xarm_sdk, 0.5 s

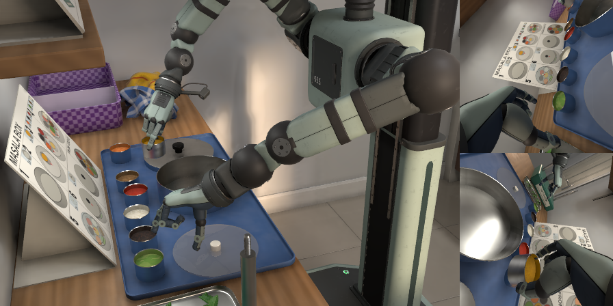R 526 -103 123, 32 -12 -94, 48 88 5, 35, tips 13 7 104, 13 71 105, 5 38 53, -9 36 47. L 562 283 111, 34 4 -94, -75 61 -24, 47, tips 13 2 104, 13 -80 105, 5 -36 62, -8 -34 55. Base. Camera 690 1056 655, -26 -86 -44, -95 31 -4
right.set_servo_cartesian([526.0, -102.7, 123.1, 176.9, 19.6, 150.5])
right.set_gripper_position(364)
right.move_thumb(12.9, 7.2, 104.4)
right.move_index(12.8, 70.9, 105.4)
right.move_middle(5.0, 37.9, 53.1)
right.move_ring(-8.6, 35.6, 47.2)
left.set_servo_cartesian([561.8, 282.5, 111.4, -165.5, 13.8, -125.5])
left.set_gripper_position(498)
left.move_thumb(12.8, 1.6, 104.4)
left.move_index(12.6, -80.1, 105.2)
left.move_middle(5.3, -36.4, 62.4)
left.move_ring(-8.4, -33.6, 55.5)
base.move(0.0, 0.0, 0.0)

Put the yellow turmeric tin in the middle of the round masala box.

right.set_servo_cartesian([456.2, -22.2, 119.3, 176.9, 19.5, 150.6])
right.set_gripper_position(203)
right.move_thumb(13.7, 19.9, 103.4)
right.move_index(13.6, 59.0, 104.5)
right.move_middle(5.0, 37.9, 53.0)
right.move_ring(-8.6, 35.6, 47.0)
left.set_servo_cartesian([561.9, 282.3, 111.5, -165.4, 13.9, -125.5])
left.set_gripper_position(497)
left.move_thumb(12.8, 1.5, 104.5)
left.move_index(12.7, -80.3, 105.0)
left.move_middle(5.2, -36.6, 62.7)
left.move_ring(-8.4, -33.5, 55.7)
base.move(-0.1, 0.2, 0.0)
